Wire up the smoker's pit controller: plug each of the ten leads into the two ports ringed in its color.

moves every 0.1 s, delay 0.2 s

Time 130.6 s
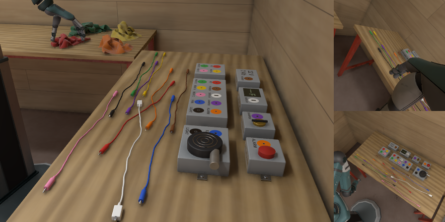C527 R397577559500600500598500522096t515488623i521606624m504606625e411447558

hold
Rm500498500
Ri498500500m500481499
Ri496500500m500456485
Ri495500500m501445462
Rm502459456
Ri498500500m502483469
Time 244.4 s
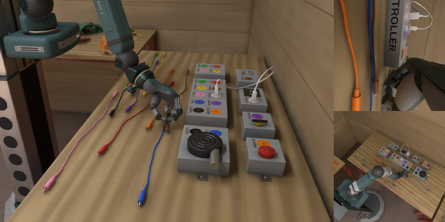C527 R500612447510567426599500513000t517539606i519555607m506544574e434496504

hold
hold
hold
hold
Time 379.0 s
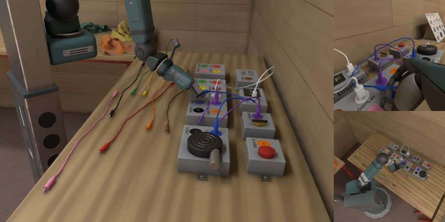C527 R528603479570568521529500404001t518535606i519557608m506544564e460485507

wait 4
R500500501
hold
hold
hold
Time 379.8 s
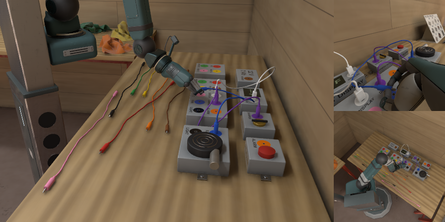C527 R527601479570568521529500404001t518535606i519557608m506545564e458483507

R499492500
R497482499
R495470498500501499500
R493461497
R491455494500502500500
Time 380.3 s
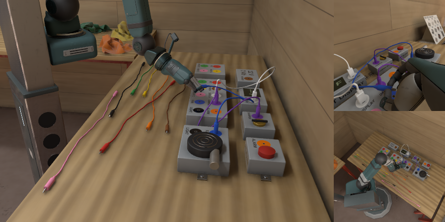C527 R526598479570568521529500404001t518535606i519557608m506545564e456480508

R488454489500503500500
R483464477500506500500
R479477465500509500500
R478491457500510500500
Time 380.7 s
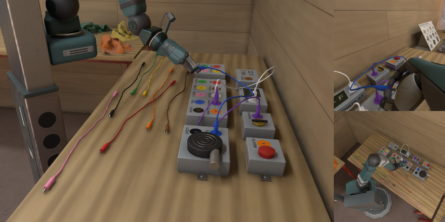C527 R522580476571568518525500403001t518535606i519557608m506545564e441468515

R478500453500511500500
R477504452500511500500t501504498i501496498
R476506452500511500500t501505498i501495497m500500499
R476508453500510501500t501506497i501494496
